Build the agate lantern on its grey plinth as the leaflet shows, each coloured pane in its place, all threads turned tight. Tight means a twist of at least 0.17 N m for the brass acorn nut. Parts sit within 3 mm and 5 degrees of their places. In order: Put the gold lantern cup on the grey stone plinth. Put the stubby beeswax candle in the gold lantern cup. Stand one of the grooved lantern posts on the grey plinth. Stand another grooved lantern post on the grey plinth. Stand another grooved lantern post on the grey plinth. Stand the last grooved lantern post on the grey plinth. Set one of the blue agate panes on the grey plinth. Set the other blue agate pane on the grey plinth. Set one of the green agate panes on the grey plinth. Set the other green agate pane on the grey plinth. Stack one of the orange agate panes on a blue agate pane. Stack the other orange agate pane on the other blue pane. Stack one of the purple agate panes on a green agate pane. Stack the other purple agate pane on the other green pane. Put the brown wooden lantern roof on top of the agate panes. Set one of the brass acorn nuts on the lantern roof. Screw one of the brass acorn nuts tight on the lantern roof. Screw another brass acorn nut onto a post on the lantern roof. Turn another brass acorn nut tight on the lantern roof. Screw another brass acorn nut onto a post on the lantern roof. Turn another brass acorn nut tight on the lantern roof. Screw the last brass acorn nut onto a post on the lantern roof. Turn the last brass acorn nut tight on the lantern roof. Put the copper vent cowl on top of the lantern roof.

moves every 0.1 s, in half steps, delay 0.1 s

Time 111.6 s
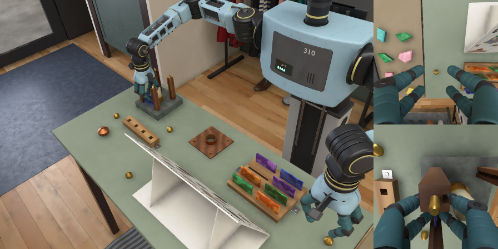C543 R440703521500600500570500572010t519487631i519513631m481513631r481488631e498630568 L561662343500600500432500574034t519525631i519475631m481475631r481525631e634624360

R504482500
R502460500t500498500i500501500m500502500r500498500
R502418500i500501500
R504382498i500501500e507500509
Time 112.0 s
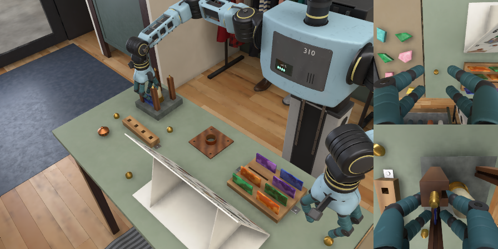C543 R440701521500600500570500572012t519486631i519514631m481514631r481486631e498629568 L561662343500600500432500574034t519525631i519475631m481475631r481525631e634624360

R517364487e506502505
R535364473
R567386444
R598412416502502498500
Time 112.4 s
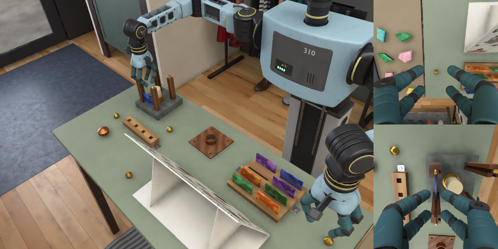C543 R442681519499600499570501571014t519485631i519515631m481516631r481485631e500629569 L561662343500600500432500574034t519525631i519475631m481475631r481525631e634624360

R622444396
R633468385500502498500
R639490380
R641504378
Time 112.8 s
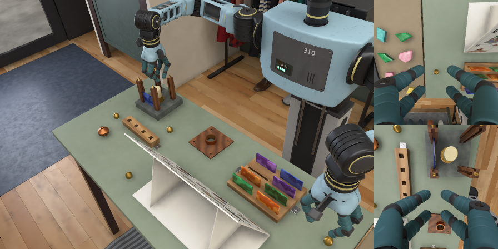C543 R461670501499600500571501571014t519485631i519515631m481516631r481485631e497629567 L561662343500600500432500574034t519525631i519475631m481475631r481525631e634624360

R643514378498502498500
R643522378
R643526380498502496500e417504390 Le496500500
R641530380498502496500e416506366
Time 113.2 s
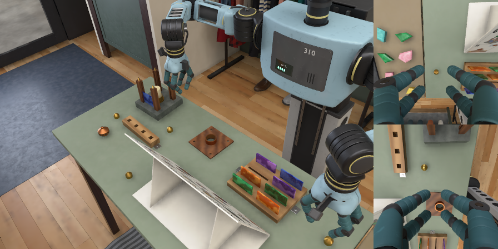C543 R480671484498600501571501570014t519485631i519515631m481516631r481485631e489629559 L561662343500600500432500574034t519525631i519475631m481475631r481525631e634624360

R641534380e422506342
R641538380498502498500e434510319
R641540380e451514307
R641542382498502498500e476518293
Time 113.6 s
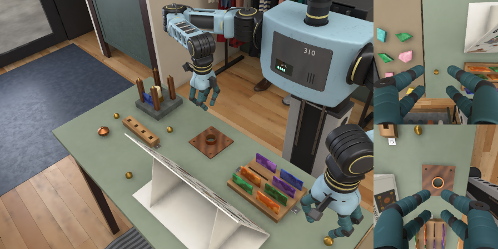C543 R502676465499600501572500569014t519485631i519515631m481516631r481485631e476630535 L561662343500600500432500574034t519525631i519475631m481475631r481525631e634624360

R641546382e500518293
R643548382498502498500e524522297
R641548384
R641550384
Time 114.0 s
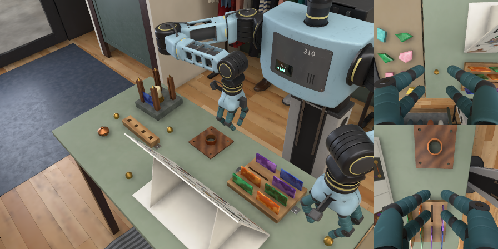C543 R526684443499600502573499568014t519485631i519515631m481516631r481485631e476634494 L561662343500600500432500574034t519525631i519475631m481475631r481525631e634624360

R639552386496502498500
R639554386
R632552391
R623550399496502500500
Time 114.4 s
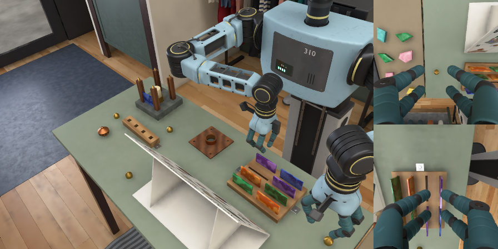C543 R545692426500600502573499568014t519485631i519515631m481516631r481485631e486637474 L561662343500600500432500574034t519525631i519475631m481475631r481525631e634624360

R597540420
R571528444
R543516470
hold
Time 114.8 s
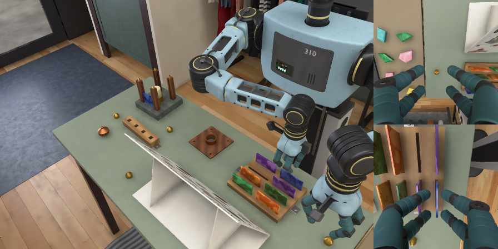C543 R562699412499600502574499567014t519485631i519515631m481516631r481485631e502640459 L561662342500600500432500574034t519525631i519475631m481475631r481525631e634624360

hold
hold
hold
hold
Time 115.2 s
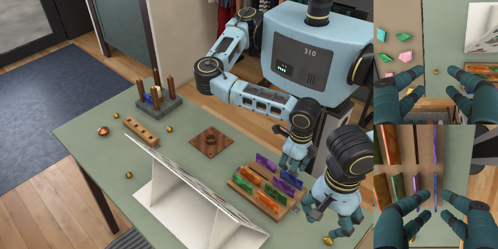C543 R564700410500600500574500567014t519485631i519515631m481516631r481485631e505641457 L561662343500600500432500574034t519525631i519475631m481475631r481525631e634624360

hold
hold
R498500504
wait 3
R500510504
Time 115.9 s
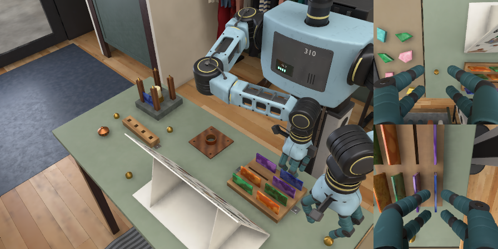C543 R564700410500600500574500567014t519485631i519515631m481516631r481485631e504641457 L561662343500600500432500574034t519525631i519475631m481475631r481525631e634624360

R500524504
R498538504
R500544504
R500540504
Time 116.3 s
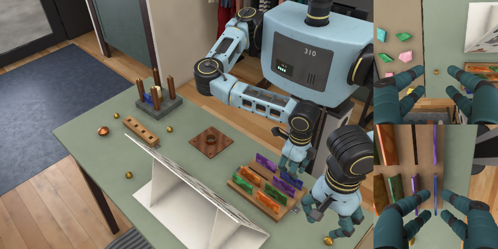C543 R564703410500600501574500567014t519485631i519515631m481516631r481485631e504642457 L561662343500600500432500574034t519525631i519475631m481475631r481525631e634624360

R500532504t500505500i500495500m500495500r500505500
R500522504
Ri500495500r500505500
R500506502t500505500i500494500m500495500r500505500
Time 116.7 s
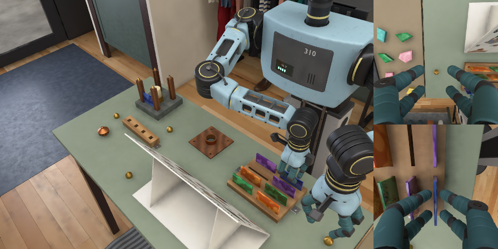C543 R564709410500600501574500567008t519488631i519512631m481513631r481488631e505645458 L561662343500600500432500574034t519525631i519475631m481475631r481525631e634624360

Rt500505500i500494500m500495500r500505500
R500502502i500497500m500495500r500505500
Rt500503498i500494497m500496498r500505498
Rt500509495i500484492m500486493r500514493
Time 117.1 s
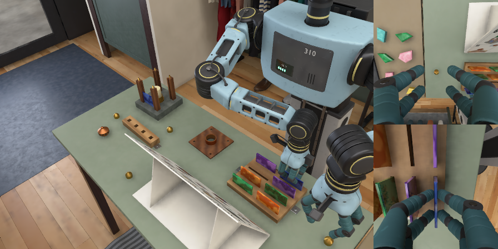C543 R564710410500600500574500567002t519492632i519509632m481509632r481491632e505645458 L561662343500600500432500574034t519525631i519475631m481475631r481525631e634624360

Rt500514492i500476486m500478487r500522487
Rt500516492i500474485m500476486r500524486
hold
Rr500523486
R500492502i500475485
R500484502
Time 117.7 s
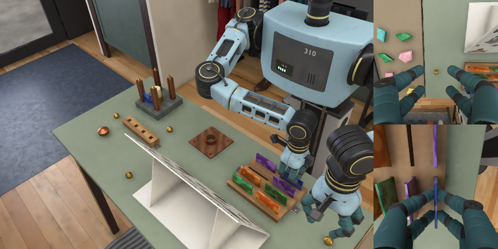C543 R564710410500600500574500567000t519493630i519508631m481508631r481493631e505645458 L561662343500600500432500574034t519525631i519475631m481475631r481525631e634624360

R500466504
R500452504
R500444504
R500440504
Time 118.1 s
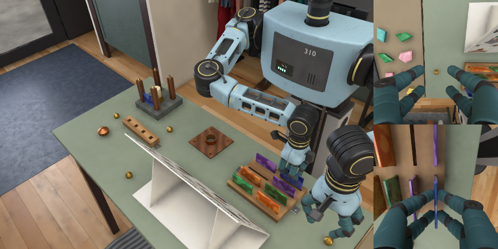C543 R564703410500600500574500567000t519493630i519508631m481508631r481493631e504643458 L561662343500600500432500574034t519525631i519475631m481475631r481525631e634624360

R487436511
R468430519
R432430542500498500500
R398434563
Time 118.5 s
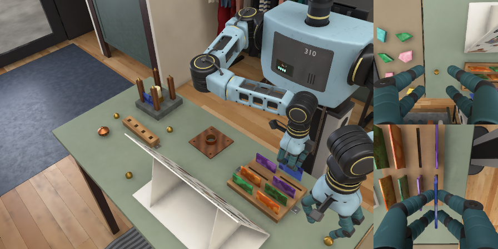C543 R561694412500600500574500567000t519493630i519508631m481508631r481493631e502639459 L561662342500600500432500574034t519525631i519475631m481475631r481525631e634624360

R372440581500498500500
R361448594
R356454604
R358458610502498500500
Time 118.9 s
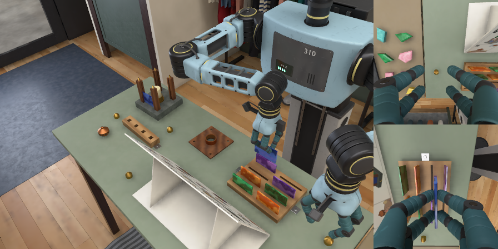C543 R538684426501600499573500568000t519493630i519508631m481508631r481493631e482634479 L561662343500600500432500574034t519525631i519475631m481475631r481525631e634624360

R359462616
R363466620
R366468627504498502500
R370470631
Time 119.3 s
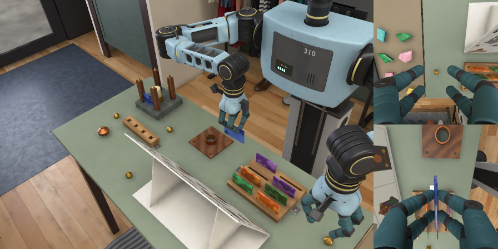C543 R516678444501600499573500569000t519493630i519508631m481508631r481493631e473632508 L561662343500600500432500574034t519525631i519475631m481475631r481525631e634624360

R373472635502498502500
R379474638
R383476642502498502500
R389476647
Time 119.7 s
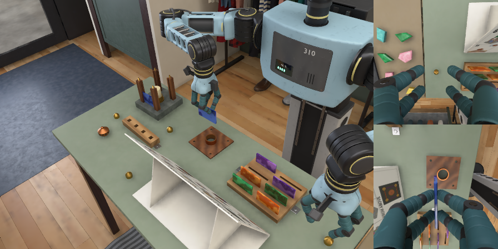C543 R498674462501600498572501569000t519493630i519508631m481508631r481493631e475631532 L561662343500600500432500574034t519525631i519475631m481475631r481525631e634624360

R394478651504498500500
R398478656504498500500
R404480658
R407482662502498502500e610492598
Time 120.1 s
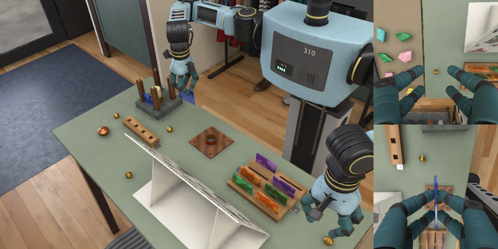C543 R480671486501600499571500570000t519493630i519508631m481508631r481493631e489629559 L561662343500600500432500574034t519525631i519475631m481475631r481525631e634624360

R413484665502498502500e605496580
R419486667e597502563
R425492668502498500500e588502550
R433496667e575500537
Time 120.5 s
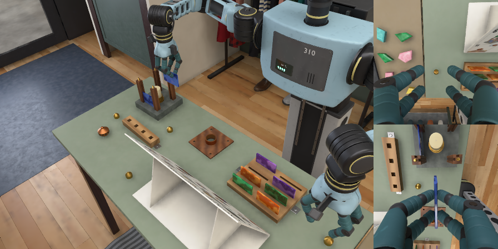C543 R466668511500600499571501571000t519493630i519508631m481508631r481493631e506628573 L561662343500600500432500574034t519525631i519475631m481475631r481525631e634624360

R445502648504498502500e558500525
R459508621504498502500e543504518
R475520580e527502510
R488528543
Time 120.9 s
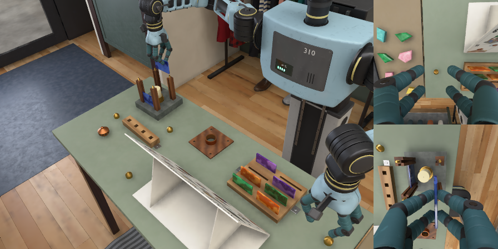C543 R457669534500600499570500572000t519493630i519508631m481508631r481493631e517629579 L561662343500600500432500574034t519525631i519475631m481475631r481525631e633624360

R496524520
R499514506
Rt500514493m500476486
hold
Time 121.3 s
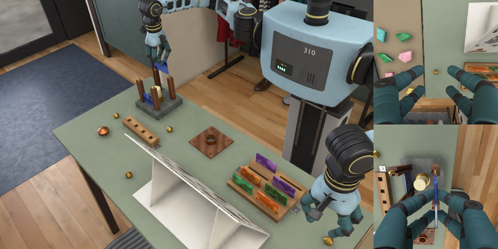C543 R456672537500600500570500572000t519493630i519508631m481508631r481493631e519629579 L561662343500600500432500574034t519525631i519475631m481475631r481525631e633624360

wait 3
R504500500
hold
R504498498
hold
hold
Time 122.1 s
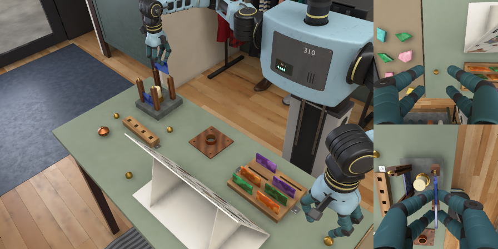C543 R456673537500600500570500572000t519493630i519508631m481508631r481493631e519628579 L561662343500600500432500574034t519525631i519475631m481475631r481525631e633624360

hold
R502500500
R502504502
R504508502
R504512502
R504512500
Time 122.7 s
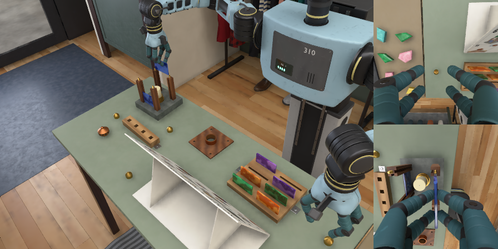C543 R456673537500600500570500572000t519493630i519508631m481508631r481493631e519628579 L561662343500600500432500574034t519525631i519475631m481475631r481525631e633624360

R502512500
R502512500
R502512500
R502512500
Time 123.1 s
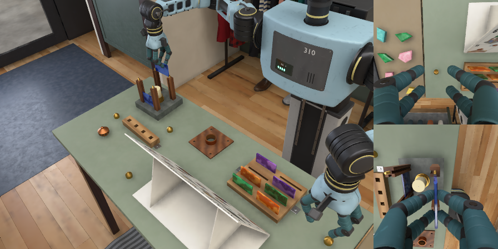C543 R456675537500600500570500572000t519493630i519508631m481508631r481493631e519628580 L561662343500600500432500574034t519525631i519475631m481475631r481525631e633624360

R502510500
hold
hold
hold
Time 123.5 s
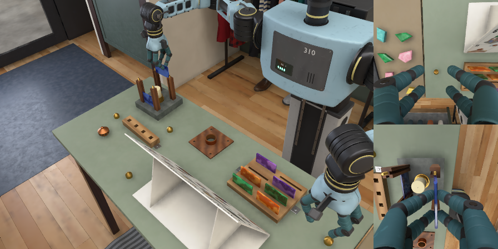C543 R456677537500600500570500572000t519493630i519508631m481508631r481493631e519628580 L561662343500600500432500574034t519525631i519475631m481475631r481525631e633624360

hold
R504514500
R504532500
R504560502
R502582502e498504500
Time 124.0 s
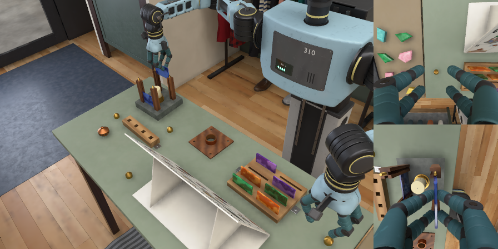C543 R456679537500600500570500572000t519493630i519508631m481508631r481493631e520628580 L561662343500600500432500574034t519525631i519475631m481475631r481525631e633624360

R502596502e492508497
R502600500
R504586500
R504568500
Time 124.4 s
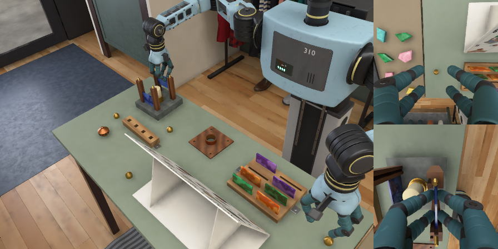C543 R456694537501600500570499572000t519493630i519508631m481508631r481493631e519629579 L561662343500600500432500574034t519525631i519475631m481475631r481525631e633624360

R504542500
R502524500
hold
hold
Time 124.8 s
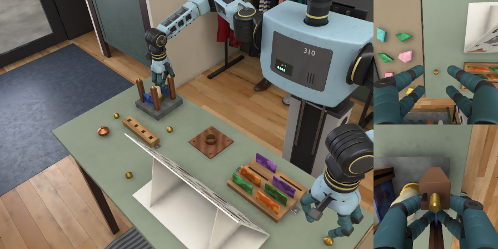C543 R456703537500600500570500572000t519493630i519508631m481508631r481493631e517629579 L561662343500600500432500574034t519525631i519475631m481475631r481525631e633624360

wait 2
Rt500507497i500487494m500487494r500512494
R502496502t500500501i500501500m500501500r500500501
Rt500498500i500502500m500502500r500498500
Rt500496500i500504500m500504500r500496500
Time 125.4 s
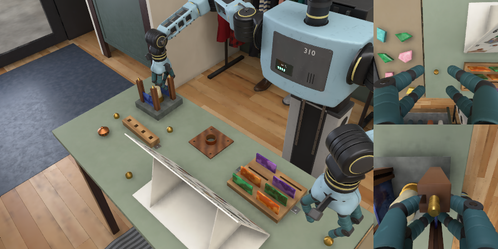C543 R456703537500600500570500572000t519492631i519508631m481509631r481492631e517629579 L561662343500600500432500574034t519525631i519475631m481475631r481525631e633624360

R502498500t500496499i500503499m500503499r500496499
hold
Ri500503500m500502500r500497500
Rt500499500
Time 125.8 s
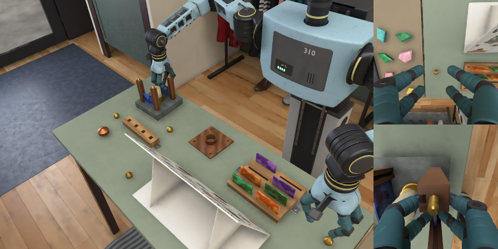C543 R456703537500600500570500572008t519488630i519512631m481512630r481488631e517629579 L561662343500600500432500574034t519525631i519475631m481475631r481525631e633624360

R502496500t500499501
R502482500t500499501m500501501
R502462500t500498500i500502500m500502500r500498500
R502426500t500498500m500502500
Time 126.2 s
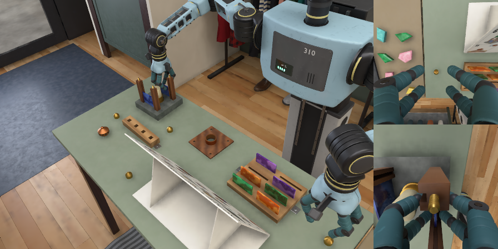C543 R456702537500600500570500572011t519486631i519514631m481513631r481486631e517629579 L561662343500600500432500574034t519525631i519475631m481475631r481525631e633624360

R504396498i500501500e514504505
R509384489
R519390472500502500500
R538412435
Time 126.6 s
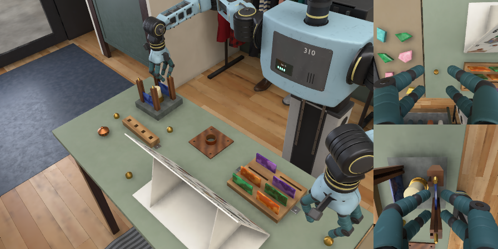C543 R456688537499600500570500572015t519485631i519515631m481515631r481485631e520629580 L561662343500600500432500574034t519525631i519475631m481475631r481525631e633624360

R557436399500502498500
R572462368e447506481
R581482353
R586496345498502498500
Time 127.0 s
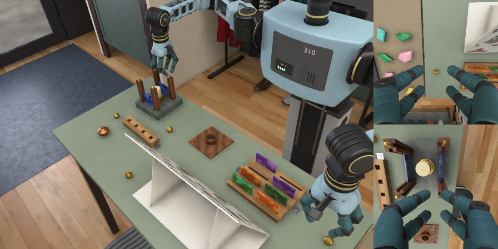C543 R463677523499600500571500571015t519485631i519515631m481515631r481485631e516628578 L561662343500600500432500574034t519525631i519475631m481475631r481525631e633624360

R588508345
R590516343498502498500
R590522343
R590526343498502498500
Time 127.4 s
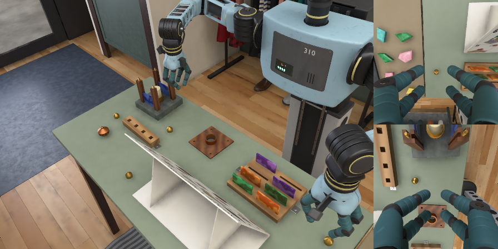C543 R476677498500600501571500570015t519485631i519515631m481515631r481485631e501629570 L561662343500600500432500574034t519525631i519475631m481475631r481525631e633624360

R588528343
R588532343496502500500e394518334
R590534343496502500500e413518322
R588534345e437520308
